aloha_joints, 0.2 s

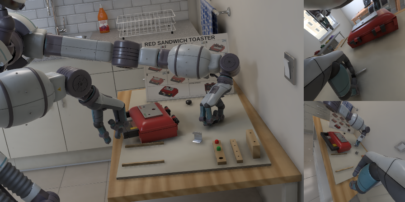R joints 87 92 -63 134 89 -51 0, 518 -330 179, 0 0 -100, 74 67 0, 7, tips 22 39 153, 24 78 155, 8 54 93. L joints 101 6 -69 25 104 -98 -120, 873 47 10, 4 -11 -99, 72 69 -5, 8, tips 25 -38 133, 26 -78 135, 9 -54 93. Torso joints 434. Base. Camera 729 -1576 754, -5 93 -35, 99 2 -11
[1.770, 0.113, -1.212, 0.438, 1.810, -1.718, -2.102, 0.07, 0.025, -0.038, 0.133, 0.026, -0.078, 0.135, 0.009, -0.054, 0.093, 1.526, 1.604, -1.092, 2.331, 1.553, -0.883, -0.002, 0.06, 0.022, 0.039, 0.153, 0.024, 0.078, 0.155, 0.008, 0.054, 0.093, 0.434, 0.000, 0.000, 0.000]

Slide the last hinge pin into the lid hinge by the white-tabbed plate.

[1.774, 0.099, -1.210, 0.401, 1.811, -1.726, -2.122, 0.04, 0.025, -0.039, 0.133, 0.026, -0.074, 0.135, 0.009, -0.055, 0.093, 1.526, 1.602, -1.092, 2.331, 1.552, -0.884, -0.001, 0.06, 0.022, 0.039, 0.153, 0.023, 0.078, 0.155, 0.008, 0.054, 0.092, 0.434, 0.000, 0.000, 0.000]
